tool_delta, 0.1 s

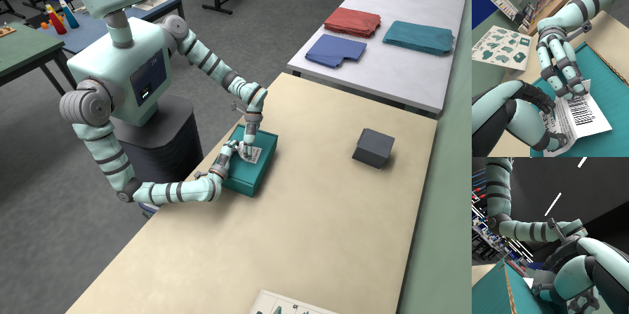R -34 693 580, 42 50 76, 24 -86 44, 23, tips 14 18 105, 18 53 105, 3 53 105. L 19 702 574, 1 100 0, 14 0 99, 40, tips 8 -14 104, 18 -66 105, 4 -66 106. Base. Camera 1579, -3 79 61, 100 4 0

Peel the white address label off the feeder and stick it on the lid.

R503500500500500500486t498505500i500500500m500500500 L505501511500501500501t506501501i500500500m500500500 B500500500
